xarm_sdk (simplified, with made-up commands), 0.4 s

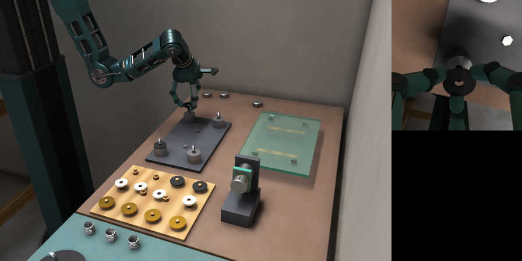R 442 100 80, 0 1 -100, -25 -97 0, 31, tips 0 -22 152, 23 13 152, -21 12 152. Base. Camera 872 -921 619, -32 80 -51, 93 35 -3
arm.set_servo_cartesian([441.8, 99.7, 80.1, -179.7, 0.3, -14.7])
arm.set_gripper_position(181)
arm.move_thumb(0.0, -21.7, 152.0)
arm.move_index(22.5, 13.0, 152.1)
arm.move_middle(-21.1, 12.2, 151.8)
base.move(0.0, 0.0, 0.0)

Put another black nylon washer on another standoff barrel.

arm.set_servo_cartesian([442.0, 99.6, 66.1, -179.7, 0.1, -14.7])
arm.set_gripper_position(95)
arm.move_thumb(0.0, -5.0, 144.2)
arm.move_index(-0.5, 0.0, 140.1)
arm.move_middle(0.9, 2.2, 140.8)
base.move(0.1, 0.0, 0.0)
